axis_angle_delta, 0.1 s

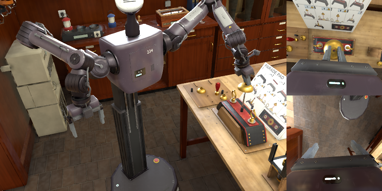R 284 -394 408, 0 0 -100, 0 100 0, 110. L 411 474 311, 14 34 -93, 92 -39 0, 20. Base. Camera 1049 -622 1061, -69 45 -57, 59 81 -7

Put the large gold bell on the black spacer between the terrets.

right position: 0.0 0.0 0.0
left position: 0.3 0.0 -1.6; rotation: -0.35 -0.80 -0.48 0.2; gripper: 0.0
base: 0.0 0.0 0.0
